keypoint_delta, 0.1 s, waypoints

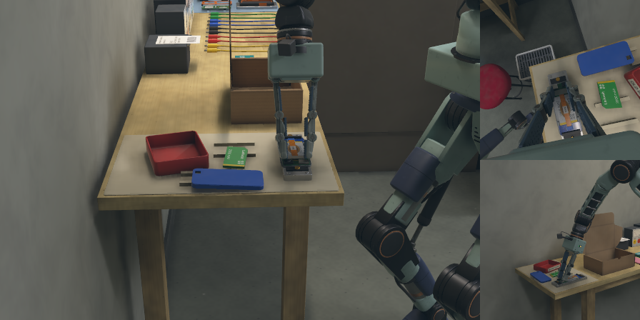R 95 481 1027, 0 91 -42, -100 0 -2, 30. Camera 524, 0 44 90, 100 1 0

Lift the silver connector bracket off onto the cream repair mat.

R499501499492499502510500502
